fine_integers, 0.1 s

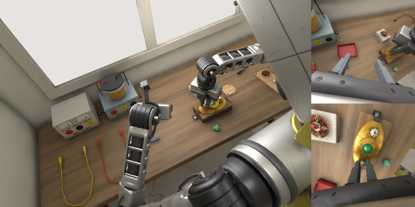R 403 -39 69, 0 0 -100, -90 -43 0, 15. L 425 152 173, 52 -46 -72, -66 -75 1, 66. Base. Camera 4 308 737, 61 -20 -77, -49 -86 -16
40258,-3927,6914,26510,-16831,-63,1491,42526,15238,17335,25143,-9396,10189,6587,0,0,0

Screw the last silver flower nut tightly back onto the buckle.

40294,-3989,6996,24777,-19305,-47,2991,42528,15237,17334,25144,-9396,10190,6587,-11,0,0
